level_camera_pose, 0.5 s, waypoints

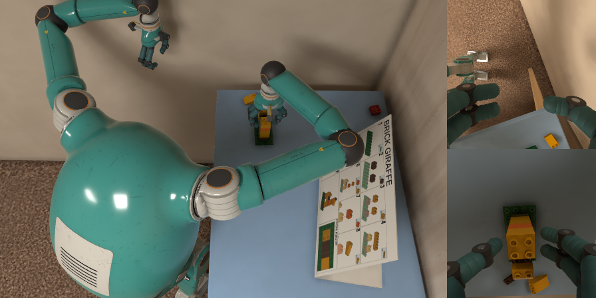R 118 1150 793, -3 100 0, -100 -3 -2, 44, tips 0 -31 145, 12 30 146, -12 30 146. L -239 1052 981, -1 100 -1, 47 1 88, 45, tips 0 32 129, 12 -30 130, -12 -30 130. Base. Camera 1253, -2 86 51, 100 2 0
R529788448497600500400497498044t500500500i500500500m500500500 L440763495499600499547501588045t500500500i500500500m500500500 B500500500

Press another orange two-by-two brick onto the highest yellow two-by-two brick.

R542775453498600500400498491056t500494500i500506500m500506500 Lt500501500
